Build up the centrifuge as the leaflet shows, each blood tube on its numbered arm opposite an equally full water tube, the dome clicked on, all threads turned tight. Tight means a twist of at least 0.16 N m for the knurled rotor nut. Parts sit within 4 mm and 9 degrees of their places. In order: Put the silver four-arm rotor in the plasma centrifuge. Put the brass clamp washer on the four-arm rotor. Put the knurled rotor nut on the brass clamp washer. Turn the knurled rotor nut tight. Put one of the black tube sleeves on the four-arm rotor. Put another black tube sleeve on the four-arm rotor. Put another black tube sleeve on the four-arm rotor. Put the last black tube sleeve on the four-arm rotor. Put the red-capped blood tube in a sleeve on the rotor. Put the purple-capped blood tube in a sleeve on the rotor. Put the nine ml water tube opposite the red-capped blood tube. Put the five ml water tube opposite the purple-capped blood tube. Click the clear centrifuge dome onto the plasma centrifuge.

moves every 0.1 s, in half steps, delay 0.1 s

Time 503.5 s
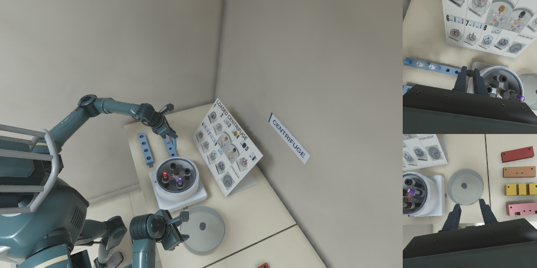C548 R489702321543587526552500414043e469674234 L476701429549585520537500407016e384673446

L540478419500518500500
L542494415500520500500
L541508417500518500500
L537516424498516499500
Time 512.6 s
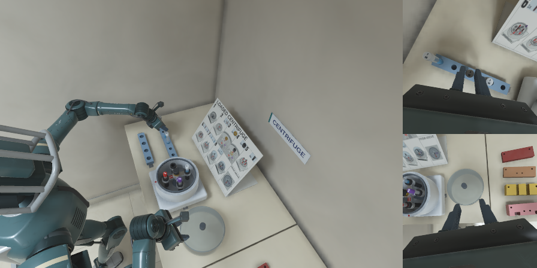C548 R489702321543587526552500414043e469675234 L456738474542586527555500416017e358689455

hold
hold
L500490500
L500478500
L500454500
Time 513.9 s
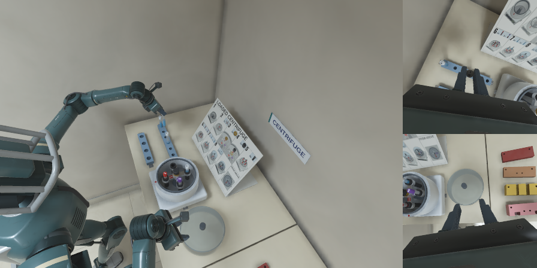C548 R489702321543587526552500414043e469675234 L458704468543586526553500415016e362677454

L525488406500514500500
L526496397499516502500
L527498395499516502500
L527498395500516500500
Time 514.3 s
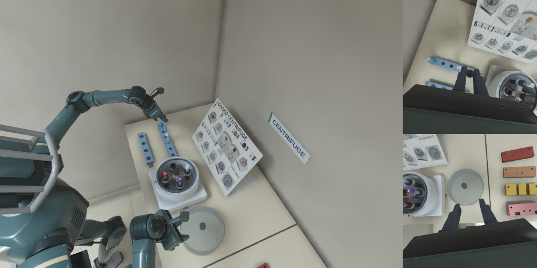C548 R489702321543587526552500414043e469674234 L463701448545587522543500410016e369675452

L527498395500516500500
L526498397500516500500
L526498397498516499500
L525500401498516499500e547488476
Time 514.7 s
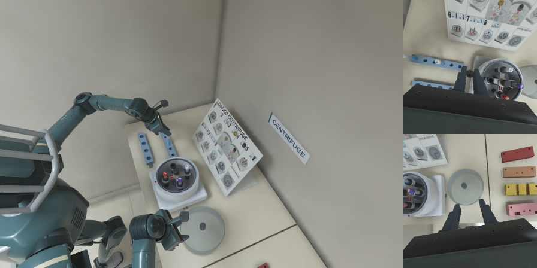C548 R489702321543587526552500414043e469674234 L469700426547587517533501405016e379674448

L524502407500516500500
L519506426500512500500
L513512448500508500500
L507512476
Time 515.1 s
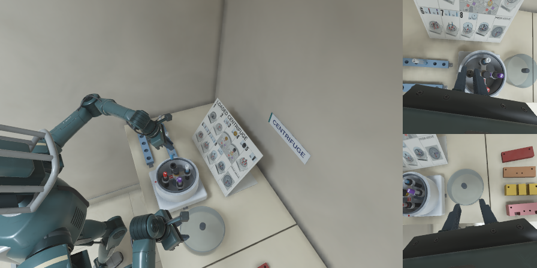C548 R489702321543587526552500414043e469674234 L473701408549587512523500403016e388672444

L503510492
L501506498
hold
hold
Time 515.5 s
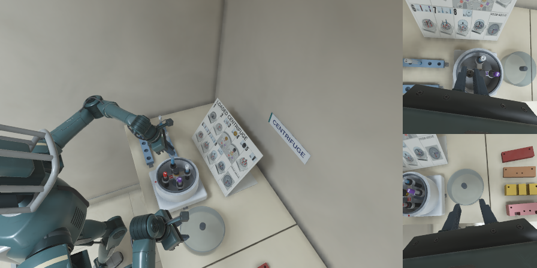C548 R489702321543587526552500414043e469674234 L474703406549587511522500402016e388673443

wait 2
L499502502
L499508502
L497512501
L498512499
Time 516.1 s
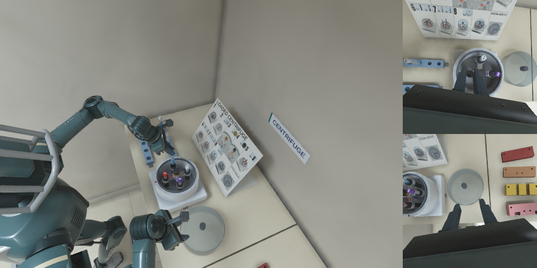C548 R489702321543587526552500414043e469674234 L474704406549586511522500402016e388674444

L500512500
L500512500
L500512500
L500508500
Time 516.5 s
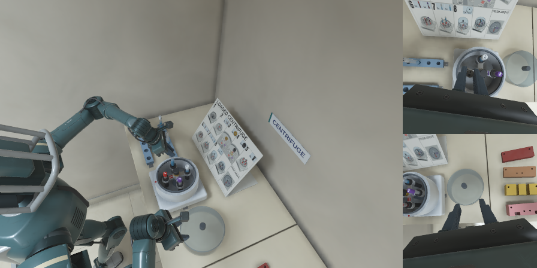C548 R489702321543587526552500414043e469674234 L474707406549587511522500402016e388675444

L500504500500502500500
hold
hold
L500510500
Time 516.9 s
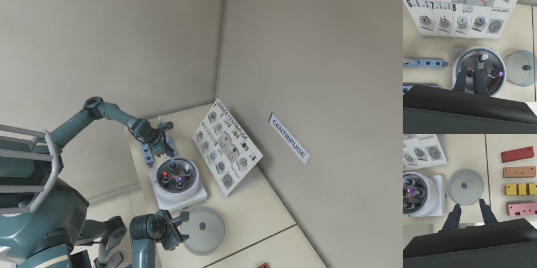C548 R489702321543587526552500414043e469674234 L474708406549587511521500402016e388675444

L500524500
L500540500
L498548499
L498548499
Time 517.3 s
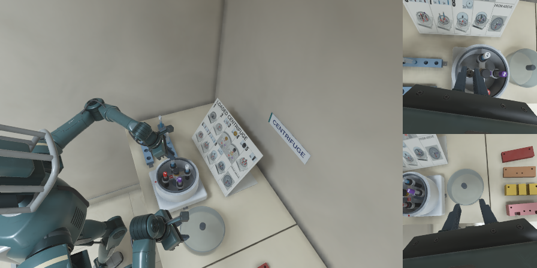C548 R489702321543587526552500414043e469674234 L474715406549587511521500402016e387679444

L498544499
L501530498
L500518500
hold
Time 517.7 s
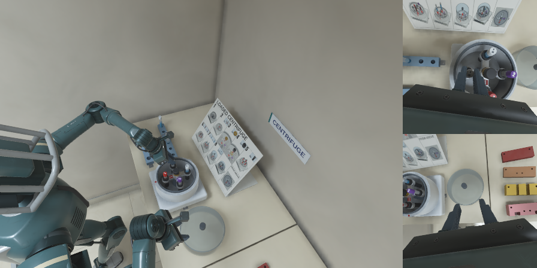C548 R489702321543587526552500414043e469674234 L474722406549587511521500402016e387682445

L500502500
hold
hold
R504506505 L500500500500500500520
R511514509 L500498500
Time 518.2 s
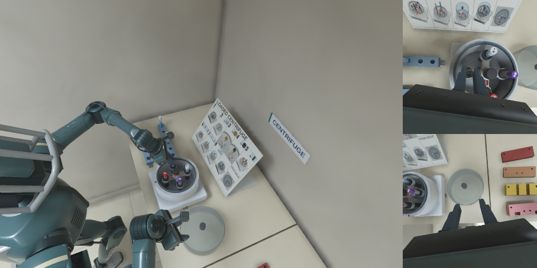C548 R489702321543587526552500414043e469674234 L474722406549587511521500402020e387683445

R521528519 L500490500
R532538528 L497478501
R538550537 L488460507500498500500
R544558542 L476446515500494500500
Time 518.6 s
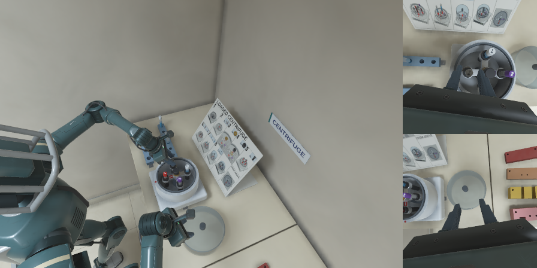C548 R495710327543587526552500414043e472677238 L473717406549587511522500402036e386680445

R546562543500502500500 L457440521500492500500
R546560543 L438446531500490500500
R543558541 L423462540500486500500e432478529
R538556537 L411476546499482502500
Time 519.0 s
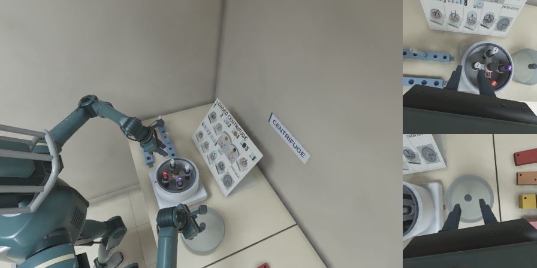C548 R505723336542587525551500414043e477681247 L460706412548586515529500404036e376675450

R527546528 L406484547499482502500
R519536518 L403488548500482500500
R511522509 L402490550500482500500
R502512504 L403490551499482502500
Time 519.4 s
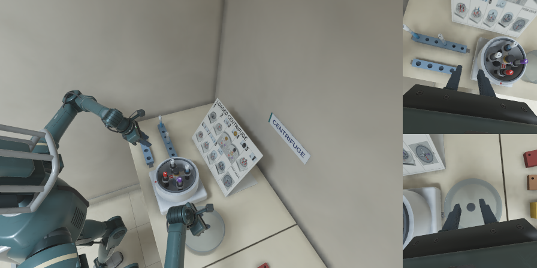C548 R509731341543587526551500414043e479684251 L440703423546586521542500409036e356675455

L409492545501484503500
R500502500 L424492538502486501500
L445496528500490500500
L466498518499494502500
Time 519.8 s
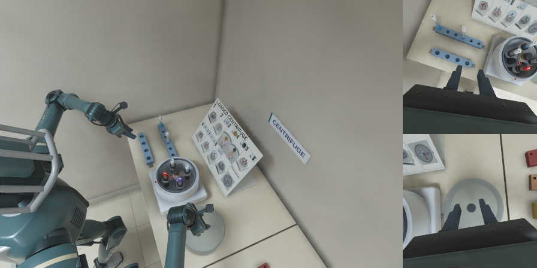C548 R509732341543587526551500414043e479685251 L423702431544586526551500414036e338676455

L483500508
L495498504
hold
hold
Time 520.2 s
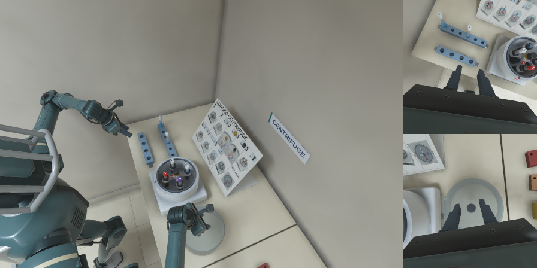C548 R509732341543587526551500414043e479685251 L421701432543587526552500414036e336676455

R498508499
R498520499
R496532499e500504500
R496540499
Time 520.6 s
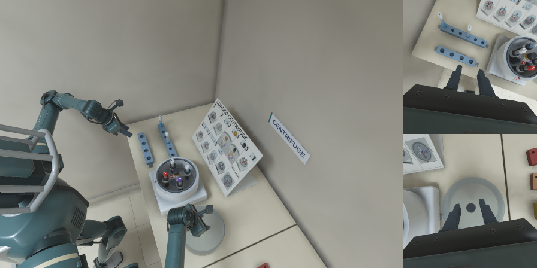C548 R509736341543587526551500414043e479685251 L421701432543587526552500414036e336676455

R497540501
R498536499
R500526500
R500516500
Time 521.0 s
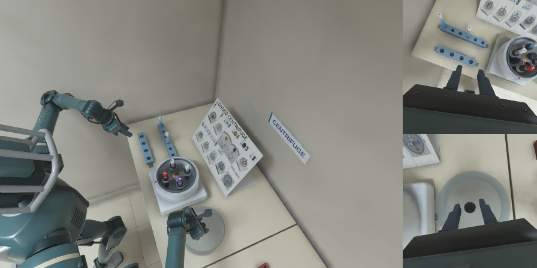C548 R508743341543587526551500414043e479688252 L421701432543587526552500414036e336676455

R500508500
hold
hold
hold
R500500500500500500460
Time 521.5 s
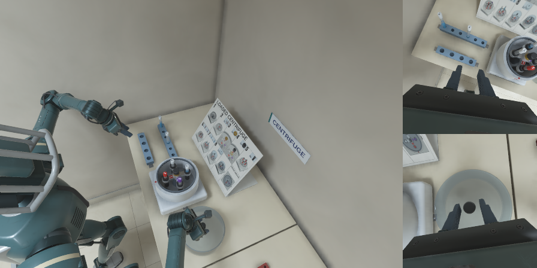C548 R508744341543587526551500414043e479689252 L421702432543587526552500414036e336676455

R500500500500500500460
R500500500500500500460
hold
hold
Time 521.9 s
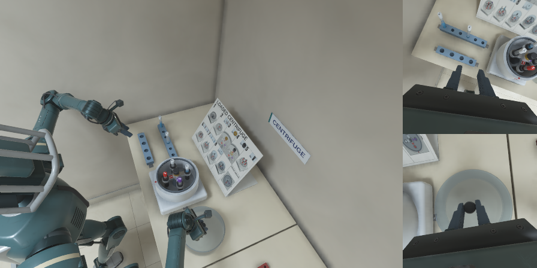C548 R508744341543587526551500414025e479689252 L421702432543587526552500414036e336676455

hold
R500494500
R500486500
R499464502
R498440503
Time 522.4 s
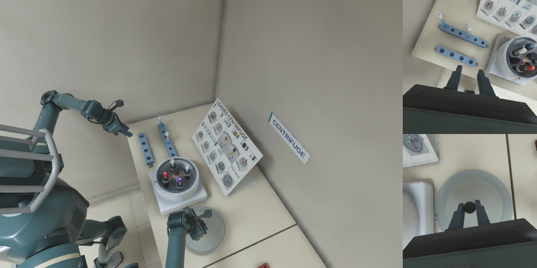C548 R508741341543587525551500414025e479687251 L421702432543587526552500414036e336676455

R496416509500498500500
R494402513
R493392514500496500500e504454515
R493390517501496498500
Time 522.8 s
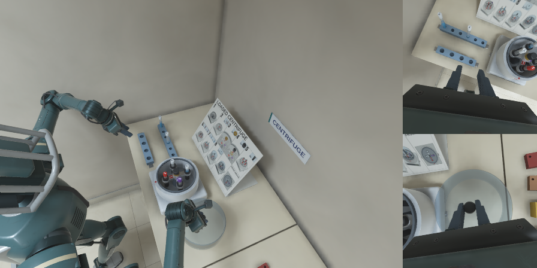C548 R507721343542587526552500415025e480680253 L421702432543587526552500414036e336677455

R492390519501496498500
R489392519500496500500
R487404527500492500500
R479424542500488500500
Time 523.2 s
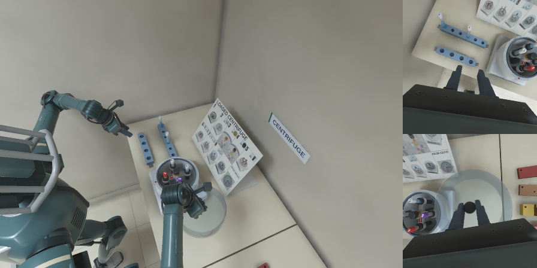C548 R505699347541587528556500417025e481671259 L421701432543587526552500414036e336677455

R469450561501486498500
R458472578501482498500e508474563
R451490590500478500500
R448496595502476501500
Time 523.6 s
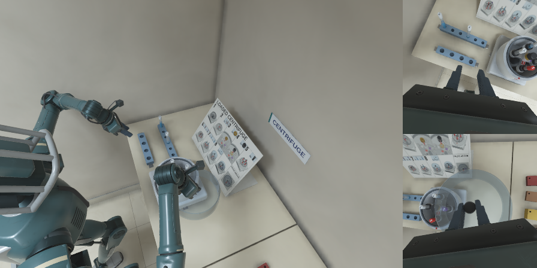C548 R496692363538587532566499425025e482666273 L421701432543587526552500414036e336676455

R447500597502474501500
R448500595502476501500
R449508591501476498500
R452518586501478498500
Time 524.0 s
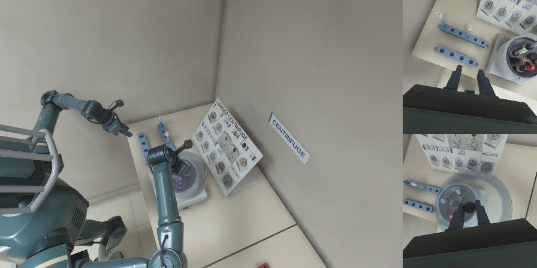C548 R485692383531587539579500438025e482665290 L421702432543587526552500414036e336677455

R460528570500482500500
R472532549502488501500
R484528528502492501500
R492520512
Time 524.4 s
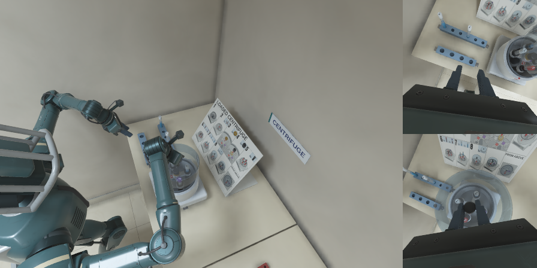C548 R478699395526587542585500447025e481668299 L421702432543587526552500414036e336677455

R498508503
R500504500
hold
hold
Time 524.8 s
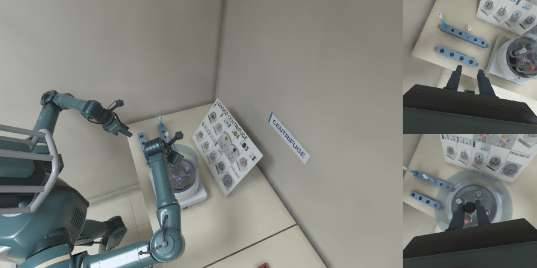C548 R478701395526587542585500447025e481669300 L421702432543587526552500414036e336677455

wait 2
R498508499
R497520498
R496532499
R496538499
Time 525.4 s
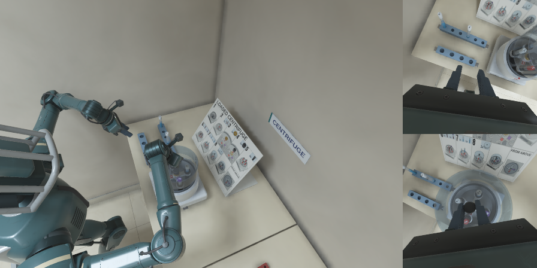C548 R478705395526587542585500447025e481671299 L421702432543587526552500414036e336677455

R498532499
R498520499
hold
R500502500
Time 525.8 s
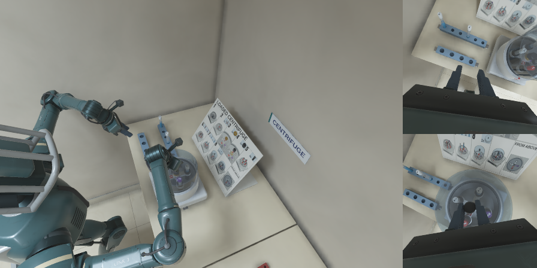C548 R477710395526587542585501447025e482674299 L421702432543587526552500414036e336677455

hold
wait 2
R498502499
R498506499
R500510500
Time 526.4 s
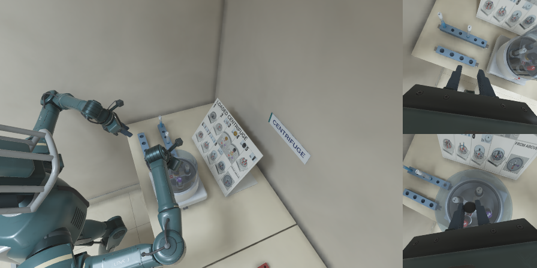C548 R477710395526587542585500447025e482674299 L421702432543587526552500414036e336677455

R500512500
R500512500
R500510500501500498500
R501508498
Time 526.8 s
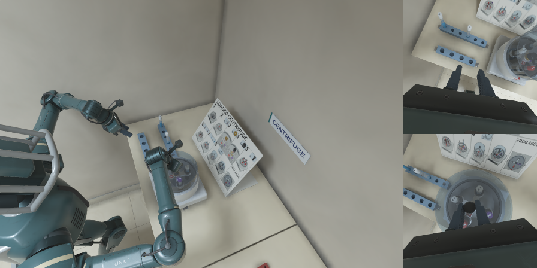C548 R477713395526587542585501447025e482676299 L421702432543587526552500414036e336677455

R501510498e500500500
R500500500
hold
hold
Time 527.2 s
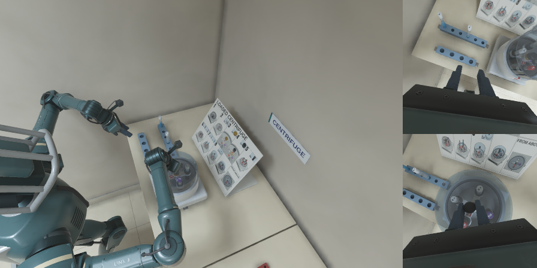C548 R477713395527586543585500447025e482675299 L421702432543587526552500414036e336677455

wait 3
R503500499
R503506499
R503514499
R503522499
R503528499
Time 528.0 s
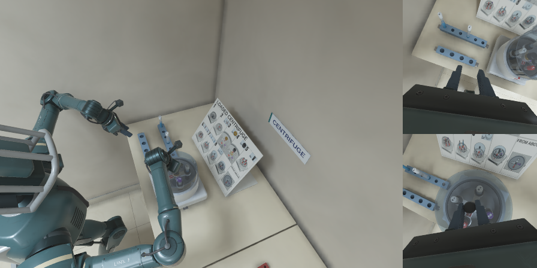C548 R477713395527586543585500447025e482675299 L421701432543587526552500414036e336676455

hold
hold
R503534499
R503538499
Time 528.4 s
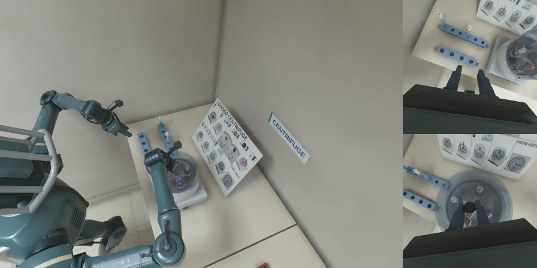C548 R477713395528585544585500447025e482676298 L421701432543587526552500414036e336677455

R503544499
R503548499
hold
hold
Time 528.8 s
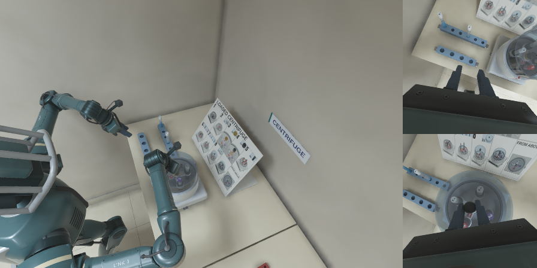C548 R477714395528584546585500447025e482676298 L421701432543587526552500414036e336677455

R501534498
R501522498
R501510498
R501498498
R501496498
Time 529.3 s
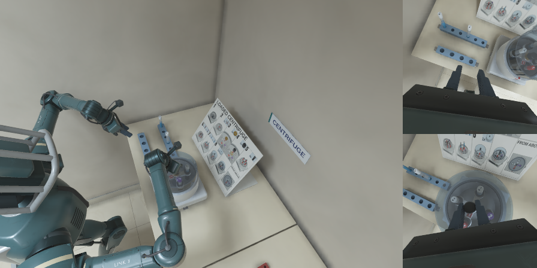C548 R477714395527586544585500448025e482676298 L421702432543587526552500414036e336677455

hold
hold
hold
R501496498499502502521
hold
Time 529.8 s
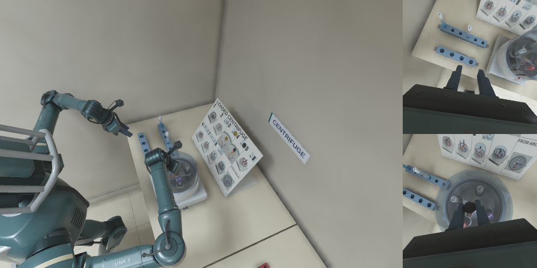C548 R477714395527586543585500448025e482676298 L421701432543587526552500414036e336677455

hold
hold
hold
R500492500
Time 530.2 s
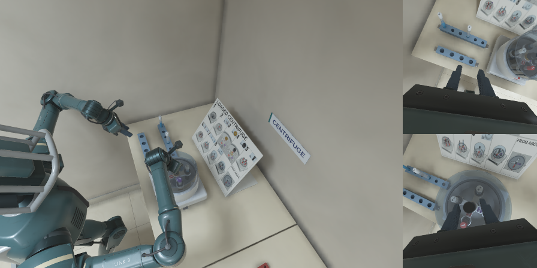C548 R477713395526586543585500447046e482675298 L421701432543587526552500414036e336677455

R501482498
R502470489500502500500
R504462476500504500500
R506460456500508500500
